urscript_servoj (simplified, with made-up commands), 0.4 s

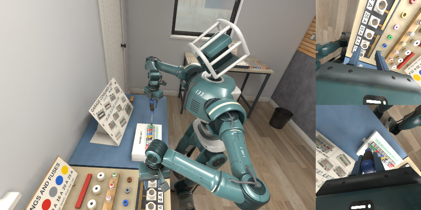R joints 92 40 -79 128 -81 99 -136, 324 -118 230, 0 0 -100, -71 71 0, 29. L joints 75 78 -68 113 -91 97 -56, 393 377 196, 2 0 -100, 100 -1 2, 42. Torso joints 453. Base. Camera 473 730 847, -17 -80 -58, -98 17 6
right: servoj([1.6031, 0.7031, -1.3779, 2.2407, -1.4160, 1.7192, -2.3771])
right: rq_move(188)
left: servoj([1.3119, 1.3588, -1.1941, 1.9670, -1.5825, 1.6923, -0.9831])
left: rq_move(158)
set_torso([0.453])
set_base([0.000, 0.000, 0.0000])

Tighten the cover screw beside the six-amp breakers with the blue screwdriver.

right: servoj([1.6442, 0.7043, -1.4231, 2.2445, -1.4048, 1.6840, -1.7456])
right: rq_move(255)
left: servoj([1.3146, 1.3567, -1.1925, 1.9652, -1.5810, 1.6967, -0.9828])
set_torso([0.451])
set_base([0.000, 0.000, 0.0002])
